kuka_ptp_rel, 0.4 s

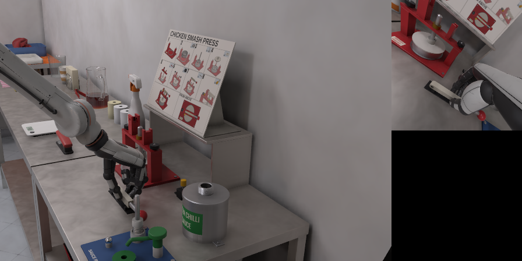R joints 12 1 132 34 15 -51, 556 -51 38, 0 0 -100, 100 2 0, 10, tips 21 51 177, 35 82 179, 9 82 178, -14 57 86, -30 57 77. Torso joints 409. Base. Camera 186 -1100 615, 47 82 -33, 87 -49 2

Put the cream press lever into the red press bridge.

PTP_REL {A1 0.01, A2 -1.31, A3 -0.51, A4 -4.69, A5 1.71, A6 3.96}
GRIP(0.0)
SET_ring({ring_x -0.8, ring_y 0.7, ring_z -3.0})
SET_little({little_x -0.6, little_y 0.9, little_z -2.6})
